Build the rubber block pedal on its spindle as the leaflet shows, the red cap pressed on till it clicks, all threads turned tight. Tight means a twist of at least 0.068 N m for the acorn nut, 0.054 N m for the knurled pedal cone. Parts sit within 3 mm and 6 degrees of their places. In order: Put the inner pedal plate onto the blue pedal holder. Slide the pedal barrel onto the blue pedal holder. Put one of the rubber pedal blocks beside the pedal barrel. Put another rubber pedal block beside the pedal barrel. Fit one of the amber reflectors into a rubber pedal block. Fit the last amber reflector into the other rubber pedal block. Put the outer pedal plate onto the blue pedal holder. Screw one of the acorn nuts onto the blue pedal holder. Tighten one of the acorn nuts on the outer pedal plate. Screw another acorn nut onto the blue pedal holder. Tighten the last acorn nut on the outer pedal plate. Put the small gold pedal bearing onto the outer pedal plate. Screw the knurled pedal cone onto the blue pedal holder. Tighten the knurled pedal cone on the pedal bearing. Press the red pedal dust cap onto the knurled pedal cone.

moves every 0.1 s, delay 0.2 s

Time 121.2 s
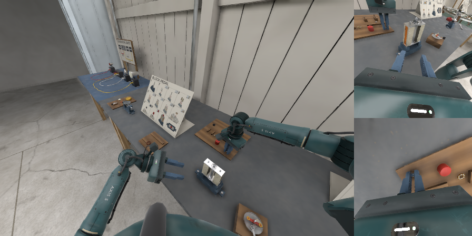C537 R570638346500600500450500587009e613565288 L506620308594535496496500400040e435620241

R497468497500495500500
R494472495500489500500
R491475492499484500500
R489479490499481500500
R488482489500481500500
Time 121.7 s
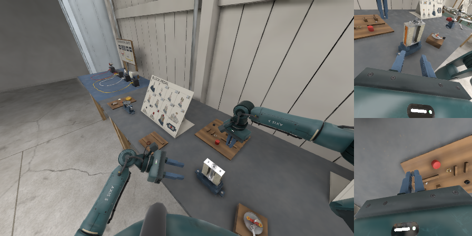C537 R568622345500600500443500582009e616559287 L506620308594535496496500400040e435620241

R488484489500481500500
R489485489500481500500
R488486490500481500500
R488487490499481500500
R488488490499481500500
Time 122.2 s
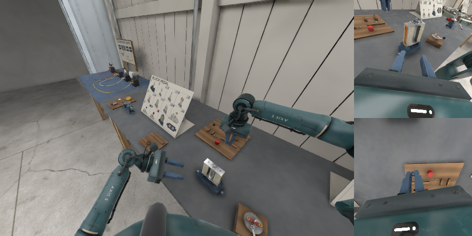C537 R562612339500600500418500558009e616557287 L506620308594535496496500400040e435620241

R489488490500481500500
R489489490500481500500
R489490490500481500500
R489491490500481500500
R489492490500481500500
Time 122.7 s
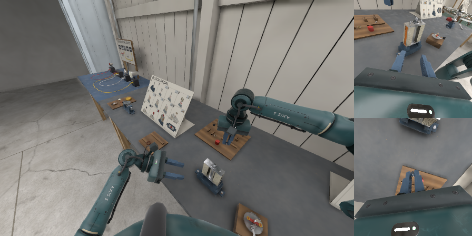C537 R557606334500600500404500529009e616555288 L506620308594535496496500400040e435620241

R489493490499481500500
R488494490499481500500
R488495490500481500500e496494505
R489496490500481500500e497495504
R489496490500481500500
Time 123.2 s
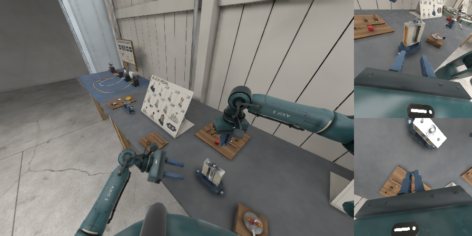C537 R550602328500600500400500491009e614554290 L506620308594535496496500400040e435620241

R489497490499481500500
R489498490499481500500
R489499490500481500500
R489500490500481500500
R489500490500481500500
